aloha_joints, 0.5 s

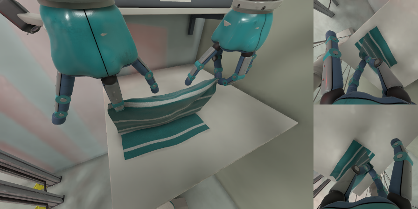R joints 82 55 -83 127 -105 81 83, 382 -183 173, 18 -6 -98, -98 -12 -18, 0, tips 0 5 119, 75 0 121, 0 18 119, -76 0 121. L joints 94 29 -87 124 -100 81 138, 306 47 177, 17 4 -99, 91 38 17, 0, tips 0 6 125, 83 0 119, 0 -7 124, -75 0 122. Torso joints 495. Base. Head -6 42. Camera 159 -9 295, 74 -8 -67, -10 -99 0
[1.642, 0.508, -1.524, 2.169, -1.744, 1.421, 2.406, 0.00, 0.000, 0.006, 0.125, 0.083, 0.000, 0.119, 0.000, -0.007, 0.124, -0.075, 0.000, 0.122, 1.432, 0.968, -1.453, 2.213, -1.831, 1.420, 1.455, 0.00, 0.000, 0.005, 0.119, 0.075, 0.000, 0.121, 0.000, 0.018, 0.119, -0.076, 0.000, 0.121, 0.495, 0.000, 0.000, 0.000, -0.104, 0.734]

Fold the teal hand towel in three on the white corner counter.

[1.542, 0.387, -1.609, 2.190, -1.875, 1.395, 2.548, 0.00, 0.000, -0.025, 0.100, 0.084, 0.000, 0.118, 0.000, 0.033, 0.087, -0.075, 0.000, 0.122, 1.306, 0.973, -1.532, 2.304, -1.969, 1.374, 1.540, 0.00, 0.000, 0.024, 0.103, 0.075, 0.000, 0.122, 0.000, -0.009, 0.102, -0.076, 0.000, 0.122, 0.498, 0.000, 0.000, 0.001, -0.104, 0.733]
